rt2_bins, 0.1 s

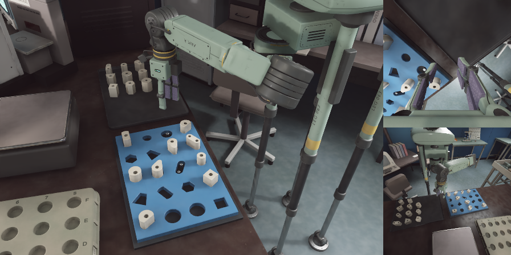R 571 -13 88, 0 0 -100, -69 -72 0, 46. Base. Camera 753 801 659, -23 -73 -64, -95 31 0

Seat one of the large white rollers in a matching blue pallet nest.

0 131 110 128 128 128 128 157 128 128 128
